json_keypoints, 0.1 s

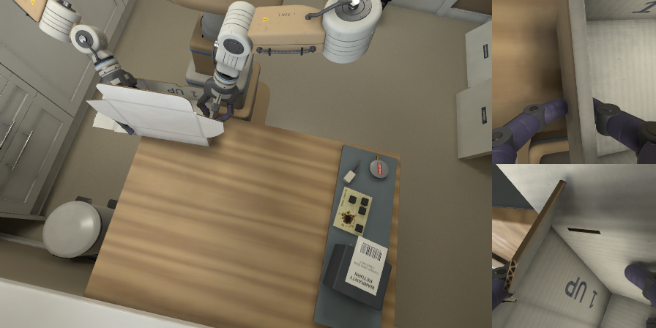R 438 -119 865, 55 56 -62, -83 42 -37, 84, tips 0 -49 146, 0 52 146. L 378 78 864, 27 -21 -94, 0 -98 21, 9, tips 0 13 144, 0 -13 144. Base. Camera 703 215 1547, -28 -2 -96, -21 98 5
{"right": {"points": [371.4, -186.0, 939.6, 481.2, -141.3, 884.4, 394.7, -97.5, 846.1], "thumb": [0.0, -48.7, 146.2], "index": [0.0, 52.2, 145.9]}, "left": {"points": [346.0, 103.2, 977.0, 377.8, 64.1, 867.2, 377.9, 92.8, 860.9], "thumb": [0.0, 13.4, 143.8], "index": [0.0, -12.6, 144.3]}, "base": [0.0, 0.0, 0.000]}

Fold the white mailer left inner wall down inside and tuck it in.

{"right": {"points": [369.2, -185.0, 926.8, 478.5, -141.3, 871.4, 395.7, -101.8, 830.4], "thumb": [0.0, -41.4, 146.5], "index": [0.0, 54.9, 146.5]}, "left": {"points": [346.8, 105.6, 980.5, 378.4, 64.9, 871.2, 378.8, 92.4, 864.7], "thumb": [0.0, 13.2, 143.5], "index": [0.0, -11.8, 143.8]}, "base": [0.0, 0.1, 0.000]}
